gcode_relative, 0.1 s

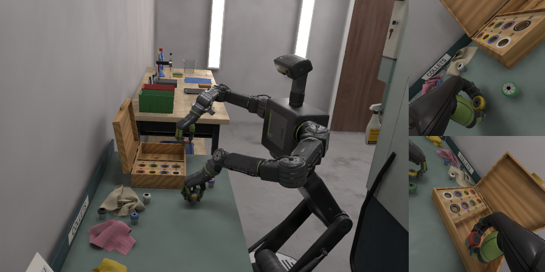R 470 -210 133, 0 0 -100, 97 26 0, 21, tips 15 25 124, 24 63 125, 7 59 125, -10 43 56, -22 42 51. L 521 139 28, 1 0 -100, -94 34 -1, 22, tips 16 -24 124, 24 -63 125, 6 -60 125, -10 -42 56, -22 -41 51. Base. Camera 914 1401 792, -30 -89 -35, -95 29 7

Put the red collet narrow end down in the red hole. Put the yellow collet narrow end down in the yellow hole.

T1 G91 G1 X18.5 Y11.0 Z0.7 A0.0 B0.0 C0.0 S6.5
T2 G91 G1 X0.0 Y0.0 Z0.0 A0.0 B0.0 C0.0 S7.6
